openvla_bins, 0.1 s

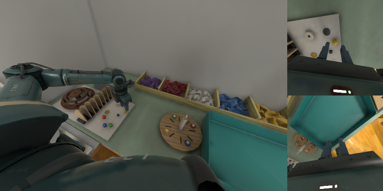R 466 127 198, -1 74 68, 56 57 -61, 24. L -116 69 587, 0 73 68, 68 50 -53, 36. Base. Head 26 43. Camera 1329, 0 -73 -68

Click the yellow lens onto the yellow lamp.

128 128 128 128 128 128 56 128 130 130 128 128 128 84 128 128 128 128 128
